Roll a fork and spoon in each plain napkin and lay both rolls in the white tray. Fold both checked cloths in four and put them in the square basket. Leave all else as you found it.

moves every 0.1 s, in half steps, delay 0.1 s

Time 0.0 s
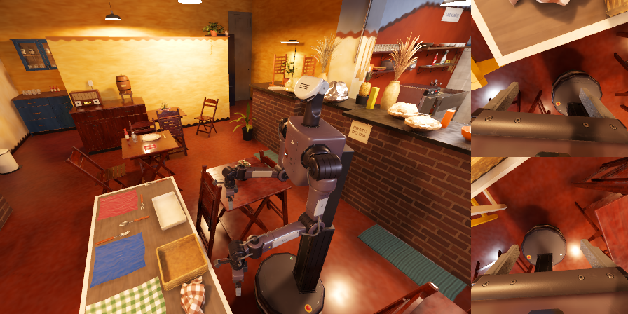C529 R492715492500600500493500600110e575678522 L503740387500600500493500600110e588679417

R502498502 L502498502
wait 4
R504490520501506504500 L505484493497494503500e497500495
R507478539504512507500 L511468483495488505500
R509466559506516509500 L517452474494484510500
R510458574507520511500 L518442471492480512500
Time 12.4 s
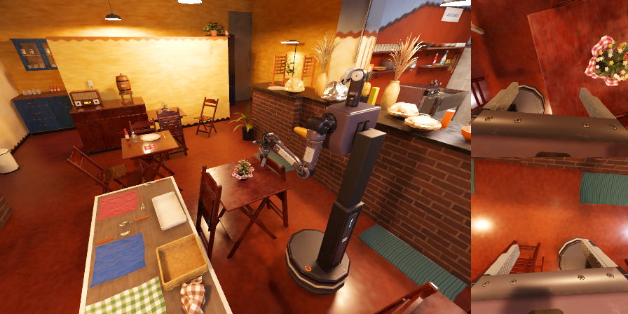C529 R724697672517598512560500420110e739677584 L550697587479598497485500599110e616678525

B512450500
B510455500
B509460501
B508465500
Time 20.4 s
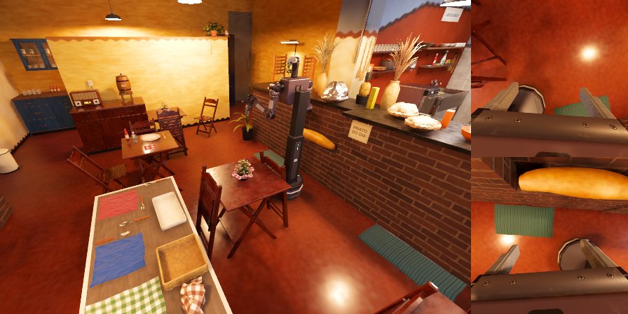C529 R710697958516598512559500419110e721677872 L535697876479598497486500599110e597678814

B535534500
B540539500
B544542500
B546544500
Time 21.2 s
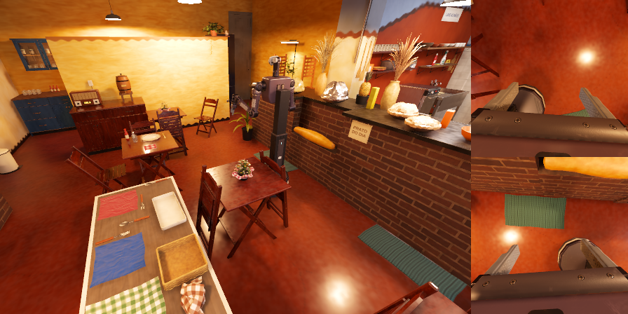C529 R661697976517598512559500419110e674677889 L486697895479598497486500599110e550678832

B543541501
B539537500
B534533499
B529528500
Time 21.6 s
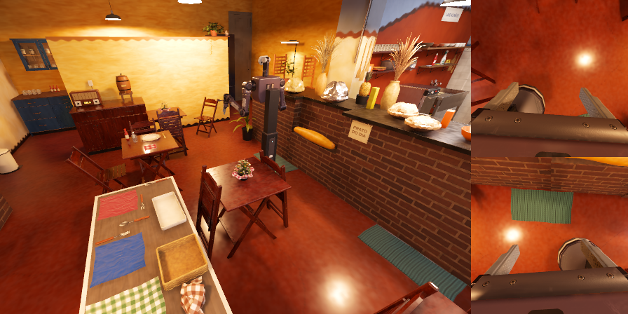C529 R634697986517598512559500419110e649677898 L459698904479598497486500599110e525678841

B523522500
B516516500
B509509500
B503504500
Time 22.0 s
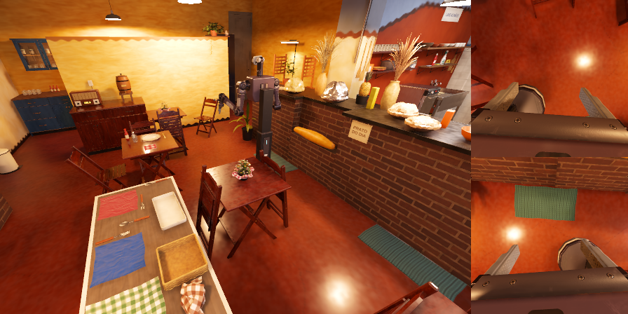C529 R621697991517598512559499419110e635677903 L446698909479598497486500599110e512678846

B500505500
B500513500
B500522500
B500530500
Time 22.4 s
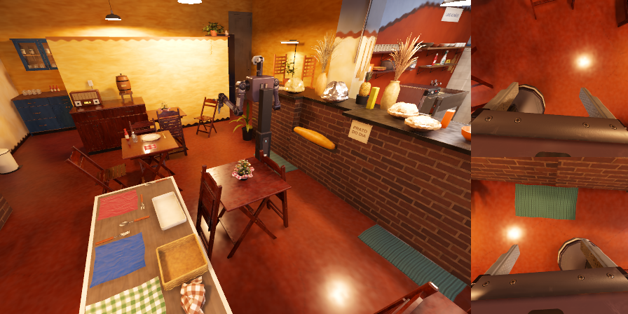C529 R620698990516598512559500419110e632677902 L445697908479598497486500599110e508678845

B500537500
B501543500
B501548500
B500552499
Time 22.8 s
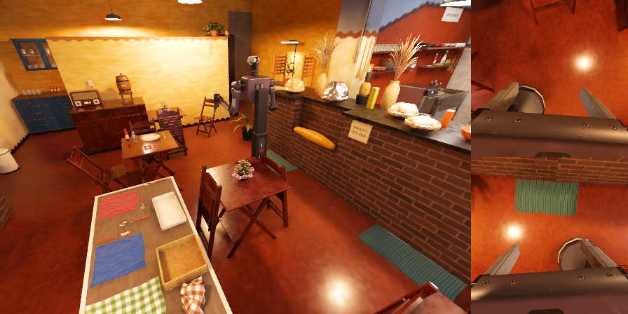C529 R604697983517598512559500419110e618677896 L429697901479598497486500599110e494678839

B500556499
B500559500
B500561500
B500562500
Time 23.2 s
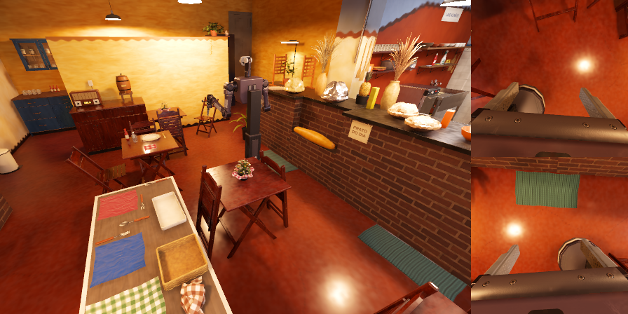C529 R583697973517598512559500419110e596677885 L408697891479598497487500599110e472678828

B500562500
B500561500
B501559499
B501556499
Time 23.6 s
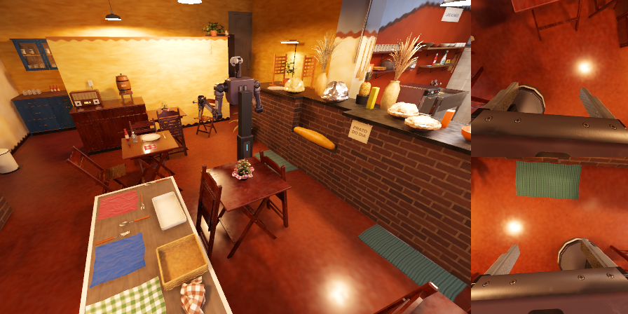C529 R560697962517598512559500419110e571677873 L385697880479598497487500599110e447678816

B500551500
B500546500
B500541500
B500535500
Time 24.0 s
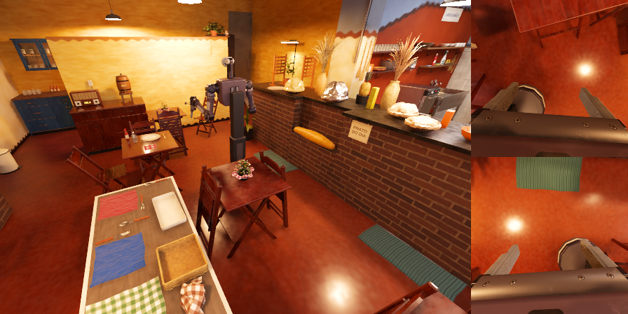C529 R536697951517598512559500419110e550677863 L361698869479598497487500599110e426678806

B500528500
B500520500
B500512500
hold
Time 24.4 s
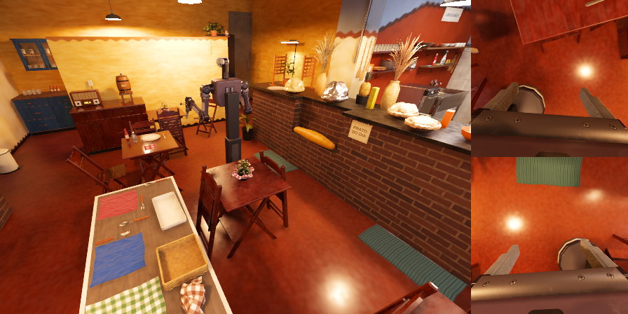C529 R524697945517598512559500419110e538677857 L349698863479598497487500599110e414678801

hold
hold
hold
hold
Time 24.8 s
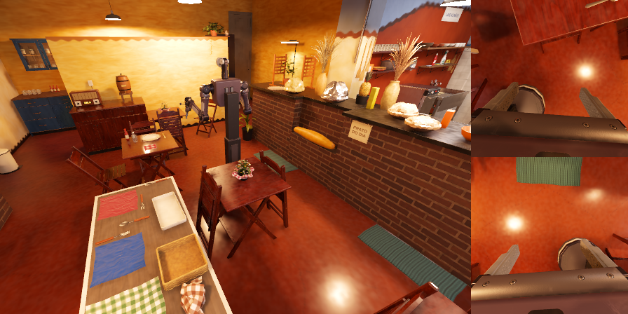C529 R524697945517598512559500419110e537677857 L349697863479598497487500599110e414678800

hold
hold
B500503500
B500506500
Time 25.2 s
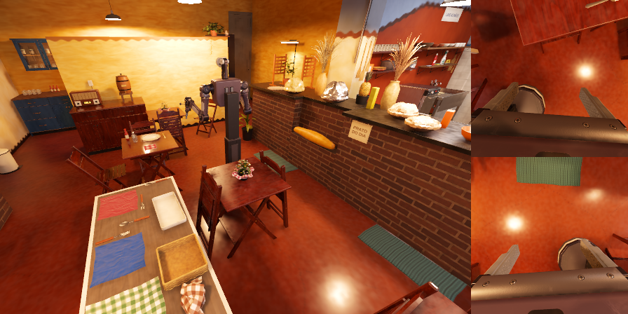C529 R524697945517598512559500419110e538677857 L349697863479598497487500599110e414678800

B500509500
B500511500
B499514500
B499518500
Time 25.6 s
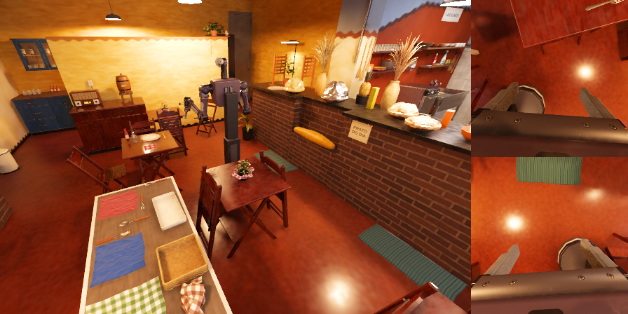C529 R521697943517598512559500419110e534677855 L346697862479598497487500599110e410678799

B499521500
B500523500
B500525500
B499528500
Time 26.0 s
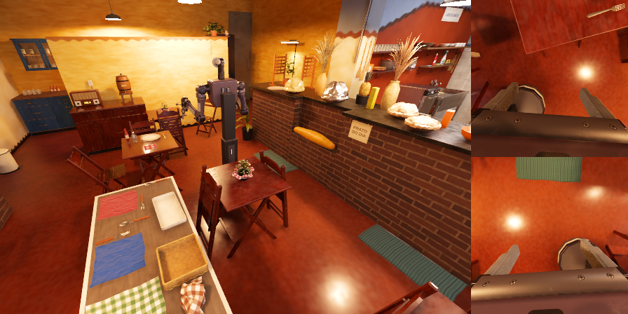C529 R514697940517598512559500419110e526677851 L339697858479598497487500599110e403678795

B499531500
B499534499
B499536499
B499539500
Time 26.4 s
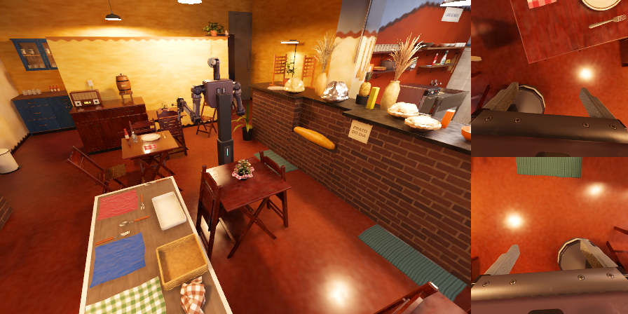C529 R501697933517598512559500419110e514677845 L326697852479598497487500599110e390678788

B499541500
B499543500
B499546500
B499548500
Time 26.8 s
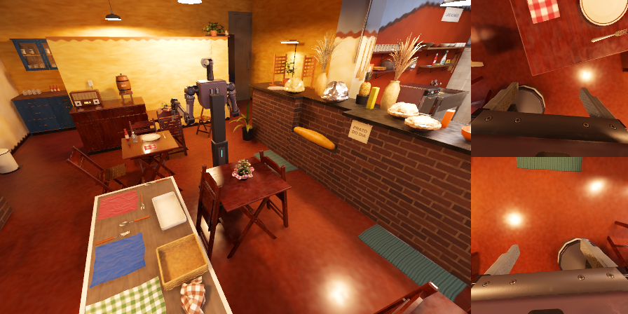C529 R485697925517598512559500419110e498677837 L310697844479598497487500599110e374678780

B499550500
B498552500
B498554500
B498555500
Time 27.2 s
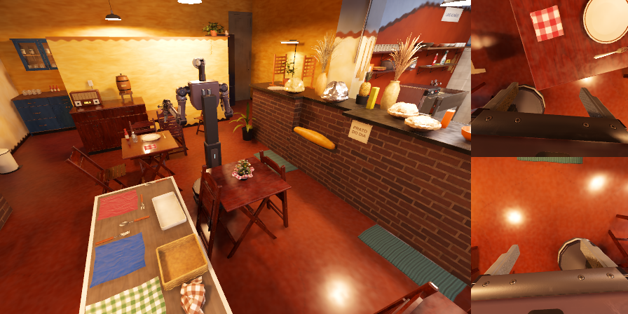C529 R465697915517598512559500419110e479677827 L290697834479598497487500599110e355678770

B499557499
B499559499
B499561500
B498562500
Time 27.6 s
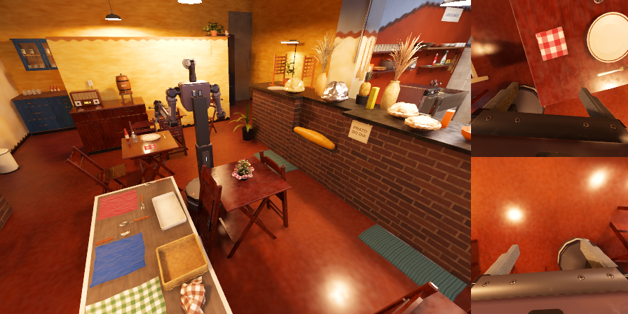C529 R443697903517598512559500419110e456677815 L268697822479598497487500599110e332678759

B498563500
B498564500
B498565500
B498566499
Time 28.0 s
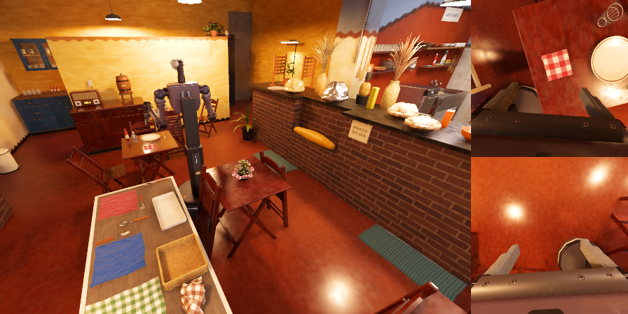C529 R418697890517598512559500419110e431677802 L243697809479598497487500599110e307678746

B499567499
B499568500
B498568500
B498568500
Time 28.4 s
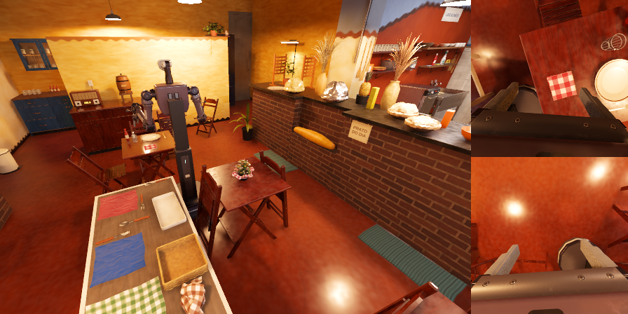C529 R392697877517598512558500419110e405677789 L216697796479598497487500599110e280678733

B498569500
B498569500
B498569499
B498569500
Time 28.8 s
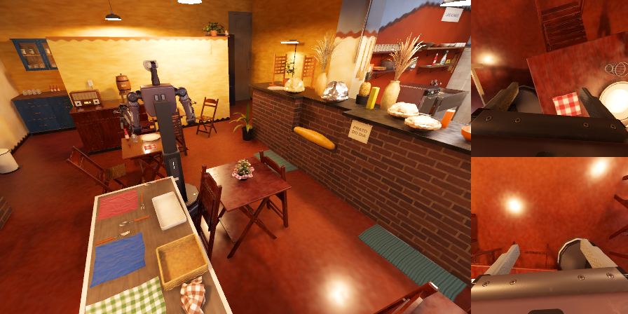C529 R364697863517598512558500419110e377677775 L189697782479598497487500599110e253678719

B498569500
B498569500
B498568499
B498568500
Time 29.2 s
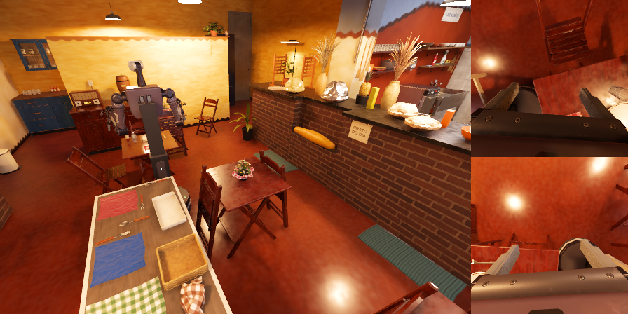C529 R337697849517598512558500419110e350677761 L161697768479598497487500599110e226678705

B499567500
B499566500
B498565499
B498564499
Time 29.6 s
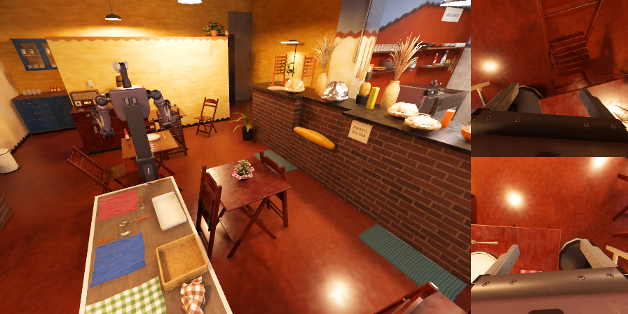C529 R314697837517598512558500419110e323677748 L138697757479598497487500599110e199678692

B498562500
B498561500
B499560500
B499559500
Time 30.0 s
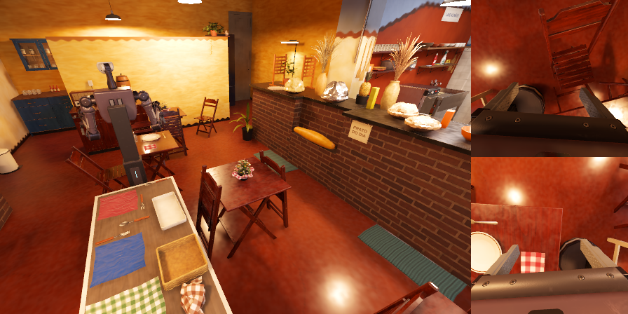C529 R286697822517598512558500419110e299677735 L110697742479598497488500599110e174678679

B498557500
B498556500
B499554500
B499552499
